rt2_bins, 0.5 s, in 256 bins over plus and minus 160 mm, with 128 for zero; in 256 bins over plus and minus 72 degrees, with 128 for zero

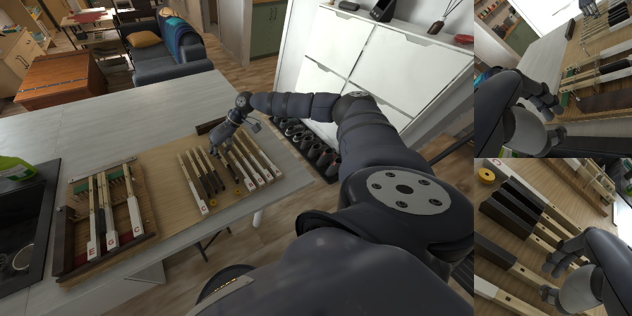R 517 -237 958, 1 4 -100, 7 100 4, 15, tips 15 32 124, 24 61 125, 6 62 126, -10 40 66, -21 39 60. L 520 441 1132, 11 -27 -96, -35 89 -29, 14, tips 15 -32 124, 23 -61 125, 6 -61 125, -10 -40 66, -21 -39 59. Base. Camera 113 -41 1500, 51 -34 -79, -55 -83 0

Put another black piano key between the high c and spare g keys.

0 128 128 118 128 128 128 217 128 128 128 128 128 128 128 128 128 128 128 128 128 128 128 128 128 128 128 128 128 218 128 128 128 128 128 128 128 128 128 128 128 128 128 128 128 128 128 128
